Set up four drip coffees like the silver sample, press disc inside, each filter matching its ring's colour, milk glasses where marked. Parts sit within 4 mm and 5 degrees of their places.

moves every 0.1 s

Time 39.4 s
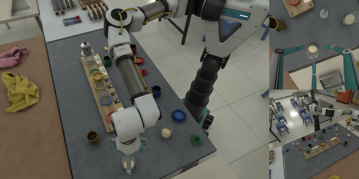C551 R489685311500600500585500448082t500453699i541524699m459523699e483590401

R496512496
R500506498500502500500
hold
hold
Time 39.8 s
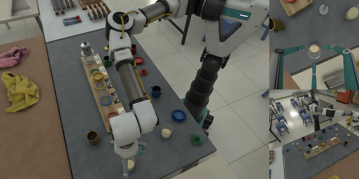C551 R488688310500600500583500444082t500453699i541524699m459523699e484591399

hold
hold
hold
hold
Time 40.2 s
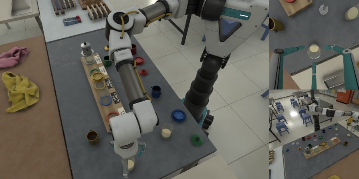C551 R488688310500600500583500444082t500453699i541524699m459523699e485591399

hold
hold
R502511500t500506500i495497500m505497500
R502522499t500511500i490494500m510495500
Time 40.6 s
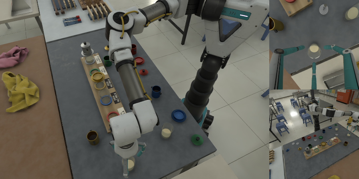C551 R488688310500600500583500444082t500453699i541524699m459523699e485591399

R502527500t500512500i490494500m510494500
R501522500t500512500i490494500m510494500
Rt500506500i495497500m505497500
R502505501t500504499i495497499m505497499
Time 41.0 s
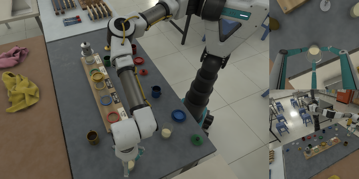C551 R488696310500600500583500444054t500467700i529517699m471516699e485596398

Rt500507498i490494497m510495497
Rt500510498i486492497m513493497
hold
Rt500509498
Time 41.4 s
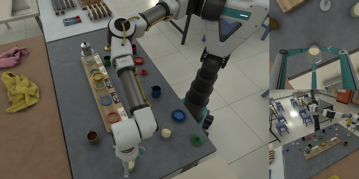C551 R488697310500600500583500444052t500468699i528517699m472516699e485596398

Ri488492497
hold
R501495503
R499486506
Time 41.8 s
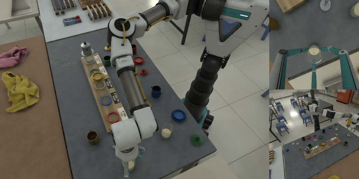C551 R488697310500600500583500444051t500468699i528516699m472516699e485596398

R495477517500502500500e487484517
R490470531500503500500
R484470547500504500500
R481473558500504500500
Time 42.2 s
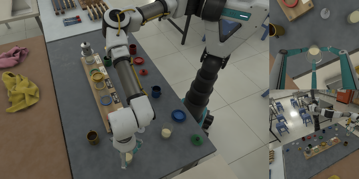C551 R485690318500600500581500442052t500468699i528516699m472516699e479590406

R479478563500505500500
R478483565500505500500e472489563
R478487565501506500500e476492564
R478490566501505500500e480495563
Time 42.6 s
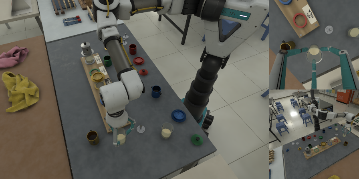C551 R478684338500600499578500438051t500468699i528516699m472516699e470586427

R479493566501505500500e483499565
R478496566501505500500e487501565
R479500563500505500500
R481506558500505500500
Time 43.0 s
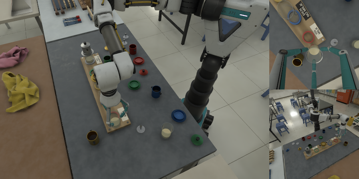C551 R470683359500600500574500433051t500468699i528516699m472516699e465586448

R486509545500504500500
R492510530
R497509515501501500500
R500507506
